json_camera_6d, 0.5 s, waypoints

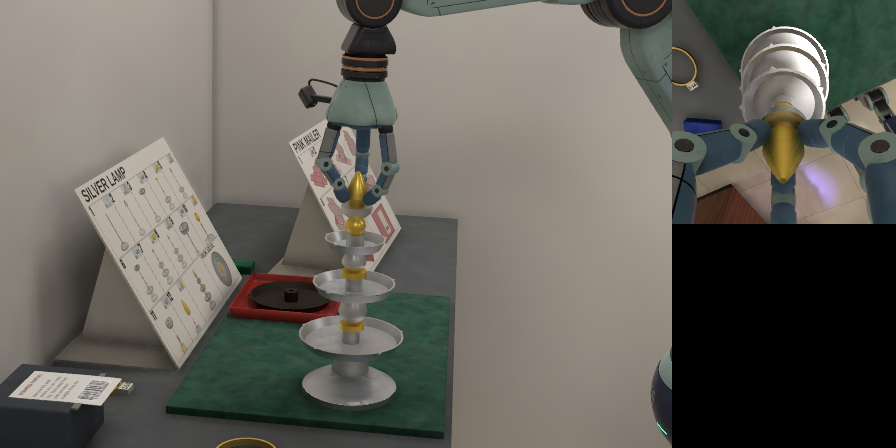R 29 -43 1283, -5 96 27, 92 -6 40, 23, tips 0 -19 146, 17 10 146, -17 9 147. Base. Camera 601, 4 -96 -27
{"arm": {"position": [0.029, -0.043, 1.283], "rotation": [-0.398, -0.266, 0.878, 0.916, -0.065, 0.395], "gripper": 0.023, "thumb": [0.000, -0.019, 0.146], "index": [0.017, 0.010, 0.146], "middle": [-0.017, 0.009, 0.147]}, "base": [0.000, 0.000, 0.000]}

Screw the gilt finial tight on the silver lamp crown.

{"arm": {"position": [0.029, -0.044, 1.283], "rotation": [-0.758, -0.215, 0.616, 0.650, -0.173, 0.740], "gripper": 0.036, "thumb": [0.000, -0.026, 0.147], "index": [0.023, 0.013, 0.146], "middle": [-0.024, 0.013, 0.147]}, "base": [-0.001, 0.000, 0.000]}
